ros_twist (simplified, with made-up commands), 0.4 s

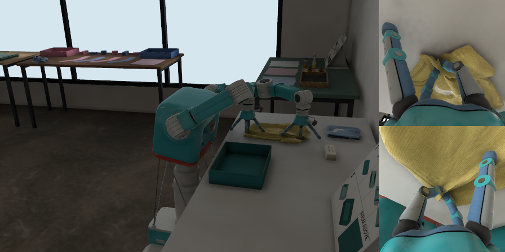R 322 104 13, 0 -1 -100, 3 -100 1, 0, tips 0 -6 123, 87 0 116, 0 8 123, -88 0 115. L 601 82 14, 0 0 -100, 3 -100 0, 1, tips 0 5 123, 90 0 114, 0 -9 123, -91 0 113. Base. Camera 699 -1791 781, -33 88 -35, 94 34 -4

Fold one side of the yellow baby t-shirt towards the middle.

right_twist: {linear: {x: 0.003, y: -0.004, z: 0.034}, angular: {x: 0.00, y: 0.00, z: 0.00}}
right_gripper: {position: 0.000}
right_thumb: {thumb_x: 0.000, thumb_y: 0.000, thumb_z: 0.000}
right_index: {index_x: -0.014, index_y: 0.000, index_z: 0.008}
right_middle: {middle_x: 0.000, middle_y: 0.000, middle_z: 0.000}
right_ring: {ring_x: 0.016, ring_y: 0.000, ring_z: 0.008}
left_twist: {linear: {x: -0.001, y: -0.001, z: 0.008}, angular: {x: 0.00, y: 0.00, z: 0.00}}
left_gripper: {position: 0.001}
left_thumb: {thumb_x: 0.000, thumb_y: 0.000, thumb_z: 0.000}
left_index: {index_x: -0.009, index_y: 0.000, index_z: 0.006}
left_middle: {middle_x: 0.000, middle_y: 0.000, middle_z: 0.000}
left_ring: {ring_x: 0.017, ring_y: 0.000, ring_z: 0.011}
cmd_vel: {linear: {x: 0.000, y: 0.000}, angular: {z: 0.000}}
